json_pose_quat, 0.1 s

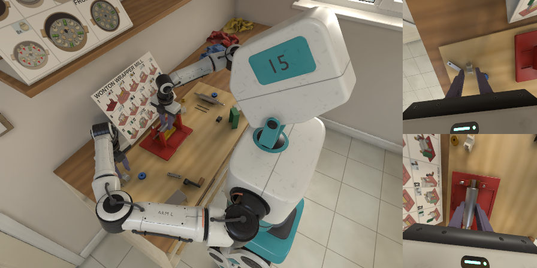R 555 -91 959, 11 0 -99, -99 1 -11, 31. L 569 203 935, 0 0 -100, -8 -100 0, 35. Base. Camera 32 453 1773, 33 -55 -77, -86 -52 0
{"right": {"position": [0.555, -0.091, 0.959], "rotation": [0.038, -0.704, 0.708, -0.038], "gripper": 0.031}, "left": {"position": [0.569, 0.203, 0.935], "rotation": [0.002, -0.999, 0.041, 0.001], "gripper": 0.035}, "base": [0.000, 0.000, 0.000]}

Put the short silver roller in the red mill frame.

{"right": {"position": [0.555, -0.091, 0.953], "rotation": [0.039, -0.704, 0.708, -0.038], "gripper": 0.023}}
